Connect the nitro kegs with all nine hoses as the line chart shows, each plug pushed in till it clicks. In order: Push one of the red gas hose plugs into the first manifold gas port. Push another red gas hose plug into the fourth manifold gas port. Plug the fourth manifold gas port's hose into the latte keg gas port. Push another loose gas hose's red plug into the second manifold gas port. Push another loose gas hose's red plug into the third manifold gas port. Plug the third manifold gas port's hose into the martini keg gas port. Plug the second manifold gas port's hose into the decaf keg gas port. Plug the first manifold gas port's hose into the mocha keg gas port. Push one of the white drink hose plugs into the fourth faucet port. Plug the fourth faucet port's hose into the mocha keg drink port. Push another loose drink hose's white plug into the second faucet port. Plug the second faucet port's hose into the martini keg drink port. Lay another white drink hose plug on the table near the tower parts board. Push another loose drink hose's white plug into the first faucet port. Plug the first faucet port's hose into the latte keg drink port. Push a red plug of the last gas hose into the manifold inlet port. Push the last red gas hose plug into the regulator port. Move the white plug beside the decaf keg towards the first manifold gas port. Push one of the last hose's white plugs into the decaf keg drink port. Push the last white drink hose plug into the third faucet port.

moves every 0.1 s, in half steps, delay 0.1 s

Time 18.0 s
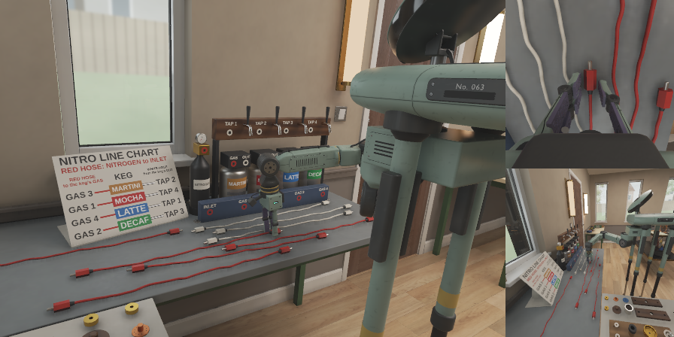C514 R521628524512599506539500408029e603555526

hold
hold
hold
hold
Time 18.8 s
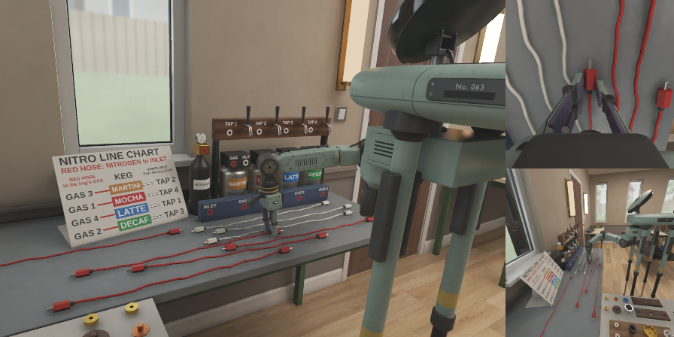C514 R521628524513599505540500408019e603555527

R496454505500488500500
R491436512500470500500
R487442517500454500500
R485466521500444500500e496484498
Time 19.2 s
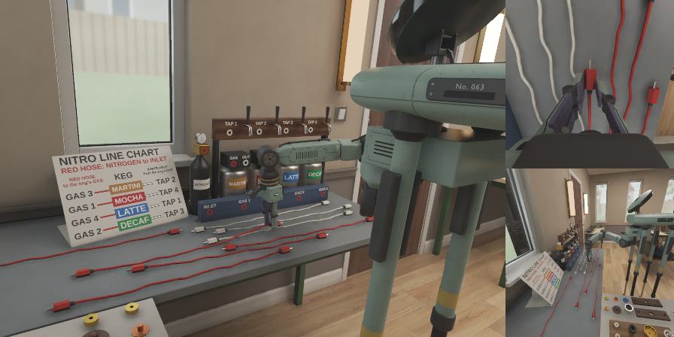C514 R521618525512599507549500413019e603550526

R482486523500438500500e497492500
R482496523500438500500
R482500523500438500500
R482500523500438500500
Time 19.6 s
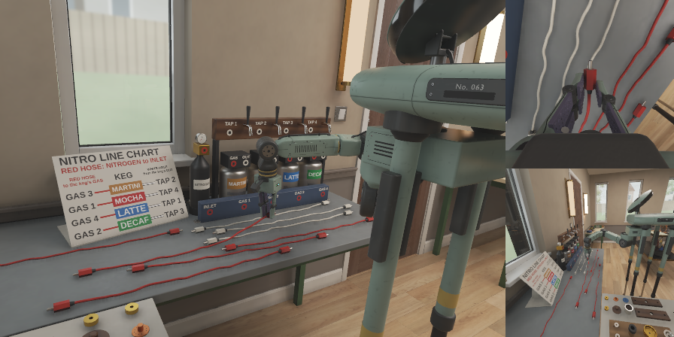C514 R517614530508599511582500443019e602548526

R481500524501436502500e498508501
R481500521501436502500e500502500
R482502523500436500500
R483504525500436500500
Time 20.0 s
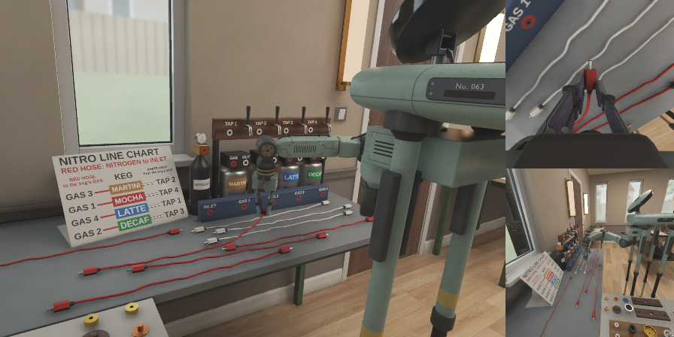C514 R513614535502599514599500486019e602550526

R481512529500436500500
R479524533501436502500e492520503
R474528539500444500500e491518504
R471522549501462502500e478518507
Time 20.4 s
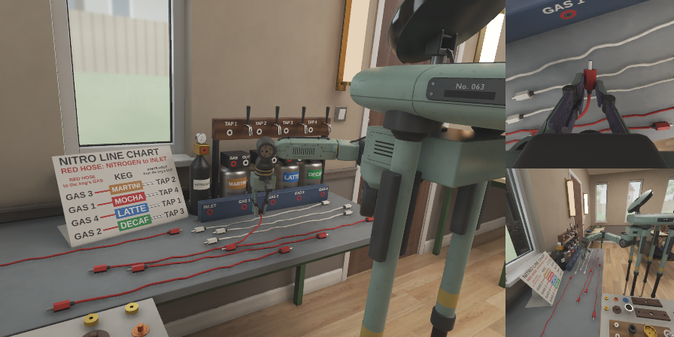C514 R509617541495599513595500533019e602554527

R473514545501478502500e475512506
R481506534
R488500521502498499500
R494498512
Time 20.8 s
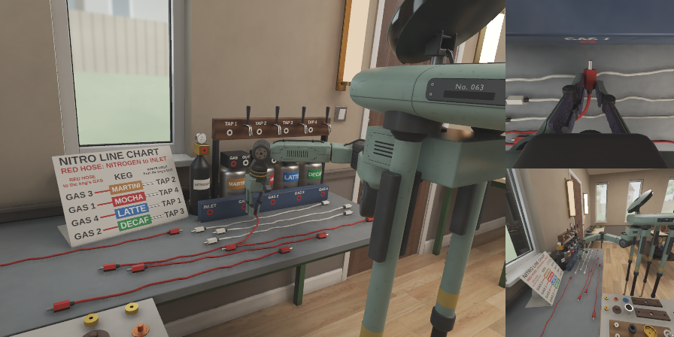C514 R503620550493599512586500550019e597557528

R496500505
R498500504
hold
hold
